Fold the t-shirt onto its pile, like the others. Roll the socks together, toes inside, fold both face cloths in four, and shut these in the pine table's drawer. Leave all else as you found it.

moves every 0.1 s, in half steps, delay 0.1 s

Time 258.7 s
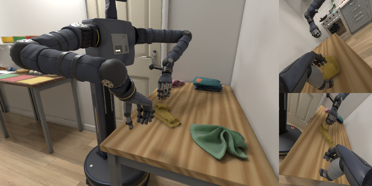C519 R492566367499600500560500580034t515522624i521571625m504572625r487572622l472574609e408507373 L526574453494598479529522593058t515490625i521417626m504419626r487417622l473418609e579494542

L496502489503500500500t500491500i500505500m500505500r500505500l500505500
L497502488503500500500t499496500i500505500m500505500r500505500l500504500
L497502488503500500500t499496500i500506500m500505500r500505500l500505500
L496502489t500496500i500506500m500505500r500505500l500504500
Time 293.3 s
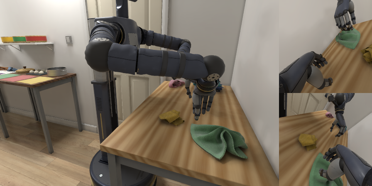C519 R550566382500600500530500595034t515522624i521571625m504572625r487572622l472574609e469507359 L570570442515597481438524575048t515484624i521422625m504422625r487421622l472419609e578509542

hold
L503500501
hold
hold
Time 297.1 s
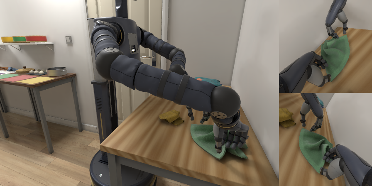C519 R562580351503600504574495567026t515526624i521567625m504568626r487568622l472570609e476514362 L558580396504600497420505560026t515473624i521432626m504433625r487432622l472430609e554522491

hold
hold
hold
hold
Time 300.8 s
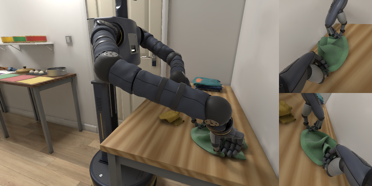C519 R561587352503600502577496564000t517549618i521557623m504559623r487560622l473562609e474517363 L559587395503600498420504560001t516456620i521440624m504439623r488438622l472436609e550527491

Rt502510496r500497500l500497500 L504508499t503481490i500514495m500507498r500503500l500503500
R504506502t502512495i499489496m501495499r500497500 Lr500503500
Ri499488496m500494499l500498500 L504506499t503480490i499515495l500502500
R504508502t502513493i499487495r500498500l500498500 L504508499m501507498r500502500l500502500
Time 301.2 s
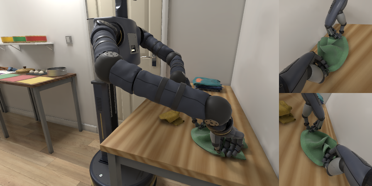C519 R561587353503600502577496564000t516549618i521556623m504558623r487556622l472558609e475517363 L559587395503600498420504560000t516455620i521440624m504441624r488442622l473440609e550527491

R503508503t502515493i499486495m500493498r500498500l500498500 L504508499t503479490i499516495
R504508502r500498500l500498500 L504508499t503478489i499516494m501507498l500502500
R504508502t503516492i498486494m501493497 L506508498r500501500
Rt503517491i498485494m501492497r500498500l500498500 Li499517493m500507497r500502500
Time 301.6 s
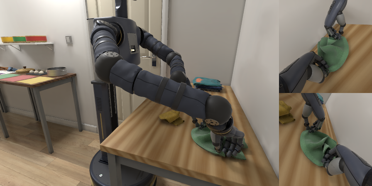C519 R562587353504600502577496564000t516549619i522554624m504556624r487554622l472556609e475517363 L559587395503600497420504560000t516456621i521440625m504442624r488444622l472442609e550527491

Lt503477488m500507497l500501500
Rm500492497
Rt503518491m500492497r500499500l500499500
Rr500499500
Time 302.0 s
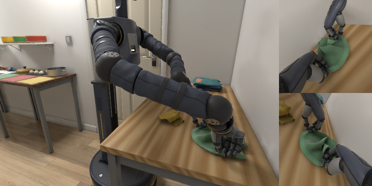C519 R562587353504600502577496564000t516550619i524553624m504555624r487552622l472554609e475517363 L559587395503600497420504560000t516456621i521440625m504443624r488446622l472443609e550527490

Ri496486494m500492497l500499500
Rt503518490r500499500
Ri496485493m501491496r500499500l500499500
Rt503519490
R502506499i497484493r500499500
R496496498501502502500l501499500 L501498504
R490486498500504503500 L499486508
R489476496500506503500i494491496m500490496r500499500l500498500 L496476508
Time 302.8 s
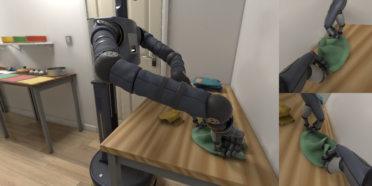C519 R561586353503600502578496563000t516556617i525545622m505553624r487550622l472552609e474517363 L559586395503600498420503560000t516456621i520440625m504443624r488446622l472443609e550527491

R489470499l500499500 L493468511m500508497
R487470498500504500500r500499500l500499500 L492470509
R492482499500504500500i496490495r500499500 L495484507l500501500
Rm501493497l500499500 L500496503t503477488i500518493
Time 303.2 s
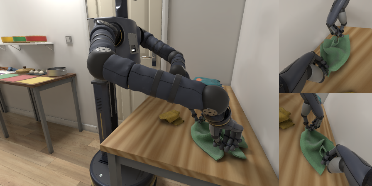C519 R559580353502600502580497560000t515557617i523547623m504552624r487549622l472551609e470514361 L558580397503600498420504560000t516456621i520440625m503443624r488446622l472443609e553526493

hold
R500500500t505510494i501490496r500502500l500502500 Lr500501500
Rt504503499i502496499m502495498l500503500 Lt503476488
Rt502495503i501502500m501498499
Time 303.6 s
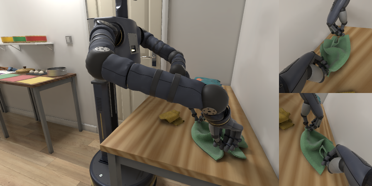C519 R559580353502600502580497560000t514557617i522546623m503552625r487549622l472551609e469513361 L558580397503600498420503560000t516455621i523441625m503443625r488446622l472444609e553525493

Rt499488506i499505501m500501500
Rt499486506i499505501m500501500 Li497518493m501508496l500501500
Rt499486506i501504502m500501501
R500500500500498500500t499486505
R499500498500488500500t498484505i502505503m500501501r500502500l500501500 Lm501509497r500501500
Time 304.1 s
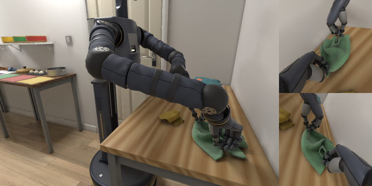C519 R559580353502600502580497560000t514556618i522549623m503552625r487550622l472553609e469513361 L558580397503600498420503560000t515455621i522441625m504443624r488447621l472445609e553525493

R497500497500476500500t498481505i502508503m500504501r500505500l500505500
R496500495500472500500t497479505i503511503m500506501r500507500
R493502495500472500500t497479505m499507501r500507500l501506500 Lt504476487i498518493
R493502495500472500500t497478505i503513503m499508501r500505500l500506500 Ll500501500
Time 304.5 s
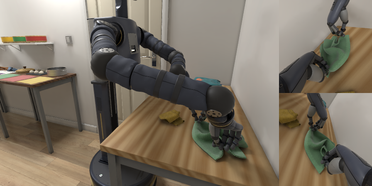C519 R558580352502600502570497571000t514553617i523549624m503552625r487555622l472557609e473514362 L558580397503600498420503560000t515455622i522441625m504444625r488447622l472445609e553525493

R495500494500470500500t498484504i500508502m500507501r500505500l500506500 Li498519493
R495500494500470500500t501494501i498504500m501504500 Lt504475487
R496502495500474500500t502496501i498503499m501504500r500504500l500504500 Li499519492m501509496r500501500
R496506498500482500500i498502499
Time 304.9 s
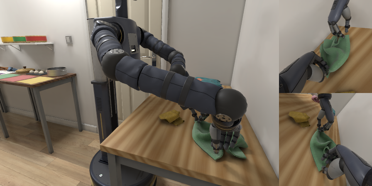C519 R557580351502600503553496585015t512532623i525562627m503561626r487561622l472563609e481515364 L558580397503600498420503560000t515455622i520441626m504444625r488448621l472446609e553525493

R497508500500490500500t501496501i499504500m500504500r500504500l500504500 Li500520492l500501500
R498510501500494500500t501498501i498503500
R500510503500494500500t501497501i499504500m500504500r500504500l500504500
R500512503498494501500 Lt504474486r500501500
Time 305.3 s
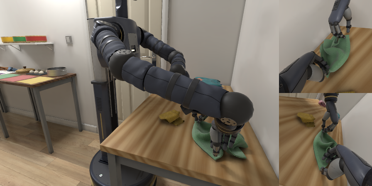C519 R556582350502600503544496590022t513528624i523566626m504565626r487565622l472567609e485516366 L558580397503600498420503560000t515455622i523443625m505444625r488448621l472447609e553525493

R501510502498494501500 Lm500510495
R502508506t501499500i499500499
R505506512
R504504515
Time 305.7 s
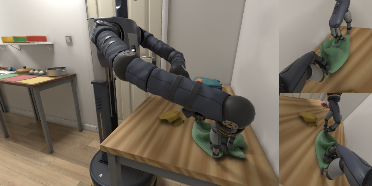C519 R557584351501600503540497591026t514526624i522568626m504567626r487568622l472570609e487517367 L558580397503600498420503560000t515455622i523444625m504444625r488449621l472447609e553525493

R503504513
R504504507
hold
hold
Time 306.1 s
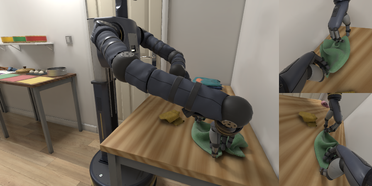C519 R557585353501600503541497591026t515526624i521567625m504567626r487568622l472570609e487518367 L558580397503600498420503560000t515455622i523444625m504444625r488449621l472447609e553525493

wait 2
R498502501m501500499
R498506501
R500508500
R500508500
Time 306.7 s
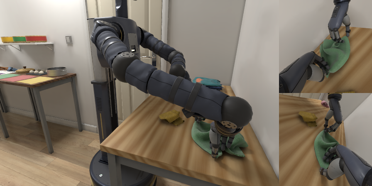C519 R557586354501600503541497591026t515526624i521567625m504567625r487568622l472570609e487518368 L558580397503600498420503560000t515455622i523444625m504444625r488449621l472447609e553525493

R500508500m500501501r500498500l500498500
Rt501505499i500498499m500500501r500495500l500495500
R500506500t501509498i500496499m500499500
R500508500t501509498i500496499
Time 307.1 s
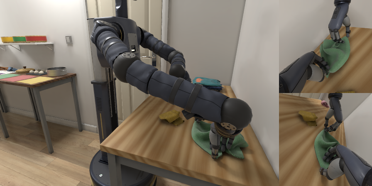C519 R558587354502600503541496591025t515527624i521567625m505566624r487566622l472568609e487518368 L558580397503600498420503560000t515455622i523444625m504444625r488449621l472447609e553525493

hold
Rt500502500r500499500l500499500
Rt500498501i500499500r500499500
Rt499496501i500500501l500499500
Rm499500501r500498500l500499500
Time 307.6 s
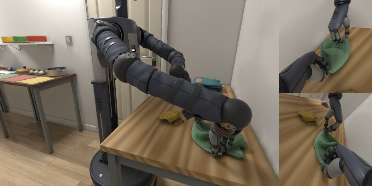C519 R558587354502600503541496591015t516535622i521564624m505565624r487563622l472564609e488519368 L558580397503600498420503560000t515455622i523444625m504444625r488449621l472447609e553525493

Rt500497501i500501501l500499500
Rt500498501
Rt500498501l500499500
Rm500501501
R497508497t500499500r500501500l500502500
Rt500501500m500502501r501500500l501500500
Rt500506499i500498500m500501501r500499500
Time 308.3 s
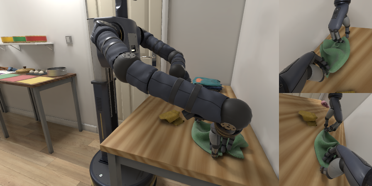C519 R558587354502600503541496591020t515529624i521564625m504565624r487562622l472564609e488519368 L558580397503600498420503560000t515455622i523444625m504444625r488449621l472447609e553525493

Rt501510498i500495499m500499500
R499510498t501510497l500499500
Rt501513496i499492498m500497500r500498500l500499500
Rm500497500
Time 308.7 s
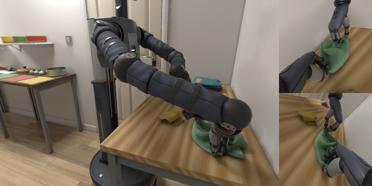C519 R558587354502600504541496591008t516539622i521561625m504564624r487561622l473563609e488519368 L558580397503600498420503560000t515455622i523444625m504444625r488449621l472447609e553525493

Rt501513495i499491497m500496499l500499500
Rt501513494i500490496m500495499r500499500l500498500
Rt502517492i500487496m500494499r500499500
Rt502517492i500487495r500499500
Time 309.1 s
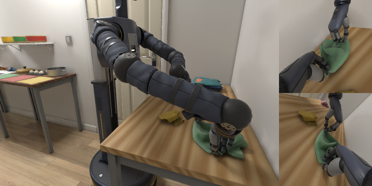C519 R558587354502600504541496591001t516544621i521559624m504561623r487559622l473561609e488519368 L558580397503600498420503560000t515455622i523444625m504444625r488449621l472447609e553525493

R496508495t502520491i499485495m500495499r500499500l500499500
R496510495t502521490i499484494m500494498r500499500l500498500
Rr500498500
Rt503521489i500482493m501493498l500498500
